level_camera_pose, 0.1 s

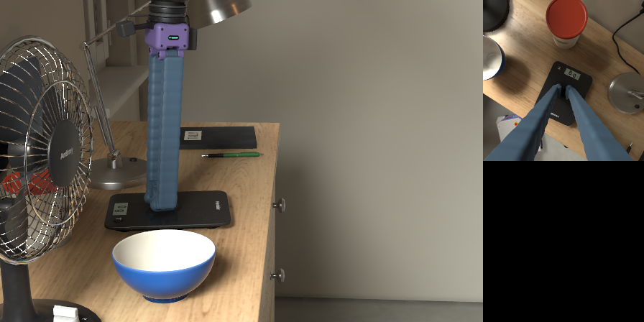R -147 494 1358, -7 100 -3, -38 0 92, 15. Camera 539, 0 30 95, 100 1 0
R463623589493600497462500592015

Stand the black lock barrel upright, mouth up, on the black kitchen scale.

R463624589493600497462500592015
